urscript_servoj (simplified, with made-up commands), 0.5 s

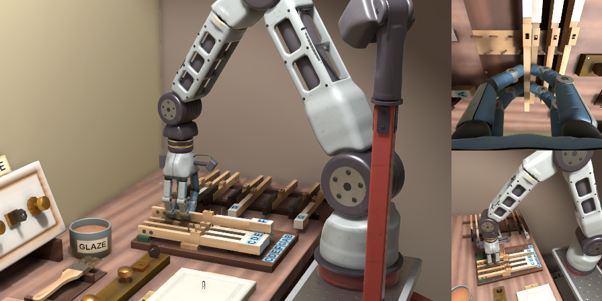R joints 15 26 120 0 35 -107, 744 -118 73, -1 0 -100, -4 100 1, 5, tips 19 -9 147, 18 11 146, -18 10 146, -18 -11 146. Torso joints 370. Camera 11 1376 708, 37 -89 -28, -92 -39 1
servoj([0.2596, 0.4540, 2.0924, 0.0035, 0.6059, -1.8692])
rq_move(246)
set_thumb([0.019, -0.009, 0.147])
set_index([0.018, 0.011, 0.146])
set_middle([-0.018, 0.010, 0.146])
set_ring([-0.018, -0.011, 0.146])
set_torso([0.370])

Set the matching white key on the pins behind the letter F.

servoj([0.2641, 0.4540, 2.1263, 0.0171, 0.5340, -1.8851])
rq_move(255)
set_thumb([0.019, 0.009, 0.137])
set_index([0.018, -0.015, 0.132])
set_middle([-0.018, -0.015, 0.133])
set_ring([-0.018, 0.013, 0.135])
